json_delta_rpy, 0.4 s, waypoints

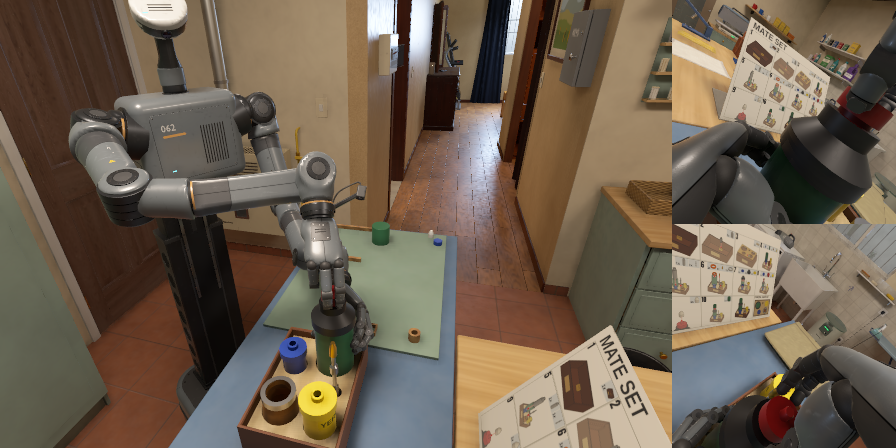R 683 -21 237, 0 0 -100, 79 -62 0, 54, tips 17 11 124, 27 82 125, 6 82 124, -13 42 61. L 682 -17 114, 32 -88 -34, -94 -34 1, 72, tips 18 -5 125, 28 -93 125, 6 -93 125, -14 -43 56. Base. Camera 1106 -380 663, -66 59 -46, 68 73 -4

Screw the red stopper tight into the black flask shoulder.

{"right": {"position": {"x": -3.2, "y": -3.5, "z": -1.1}, "rotation": {"roll": 0.3, "pitch": 0.1, "yaw": 50.5}, "grip": 0.58, "thumb": {"thumb_x": 0.0, "thumb_y": -1.3, "thumb_z": 0.0}, "index": {"index_x": 0.4, "index_y": 0.2, "index_z": 0.0}, "middle": {"middle_x": 0.0, "middle_y": 1.0, "middle_z": 0.0}, "ring": {"ring_x": 0.0, "ring_y": -1.0, "ring_z": 5.0}}, "left": {"position": {"x": 0.2, "y": -0.6, "z": -0.9}, "rotation": {"roll": 0.1, "pitch": -0.1, "yaw": 0.0}, "grip": 0.59, "thumb": {"thumb_x": -2.0, "thumb_y": -13.0, "thumb_z": 0.0}, "index": {"index_x": -0.1, "index_y": 5.4, "index_z": 0.5}, "middle": {"middle_x": 0.0, "middle_y": 6.3, "middle_z": -0.7}, "ring": {"ring_x": 0.1, "ring_y": 0.0, "ring_z": -0.1}}}
